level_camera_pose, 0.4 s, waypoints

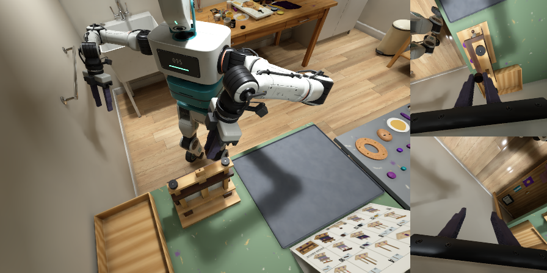R -550 640 678, -16 94 -31, 88 0 -47, 66. L -27 520 320, -31 95 -5, 22 2 -97, 23. Base. Camera 906, -7 81 59, 100 8 0
R362660420484594469588500453066 L493630330469595495522502403023 B500500500

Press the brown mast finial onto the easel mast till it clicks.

R362660420484594470588500453066 L482634319472595488539500408015
